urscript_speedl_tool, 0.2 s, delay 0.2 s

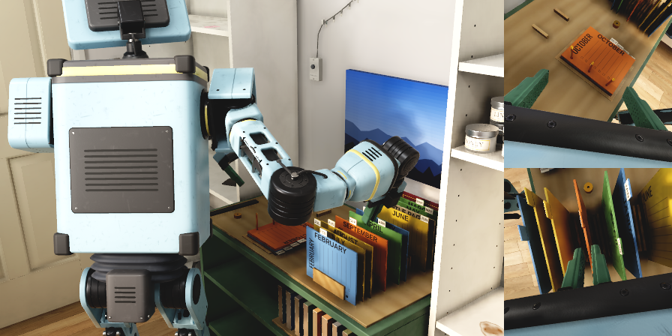R 278 620 1297, -23 91 34, 82 0 57, 12. L -34 640 1678, 63 70 -35, -48 -1 -88, 110. Base. Camera 817, -1 34 94, 100 4 0

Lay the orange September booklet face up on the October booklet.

speedl(in_tool([-0.032, 0.001, 0.068, 0.00, 0.00, 0.00]), a=5) # right
rq_move(227) # right
speedl(in_tool([0.000, 0.000, 0.000, 0.00, 0.00, 0.00]), a=5) # left
rq_move(0) # left
set_base([0.000, 0.000, 0.00])
